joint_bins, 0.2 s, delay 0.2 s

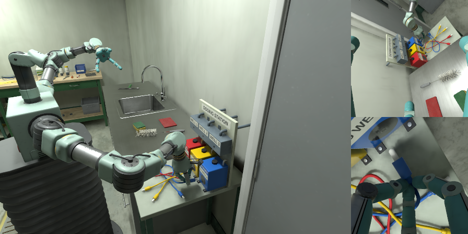R joints 72 66 -81 95 -133 89 -5, 514 -448 906, 20 -6 -98, -97 -17 -19, 2, tips 0 -10 144, 14 5 145, -2 -1 145. L joints 146 55 -127 86 -26 86 150, 445 196 1391, 2 -93 -38, -89 16 -43, 142, tips 0 82 147, 71 -41 147, -71 -41 147. Torso joints 398. Base. Camera 51 -1006 1580, 54 73 -42, 80 -60 -2

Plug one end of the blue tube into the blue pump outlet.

128 127 128 127 127 128 127 12 128 128 128 128 128 128 128 128 128 128 128 128 128 128 128 128 255 128 128 128 128 128 128 128 128 128 128 128 128 128
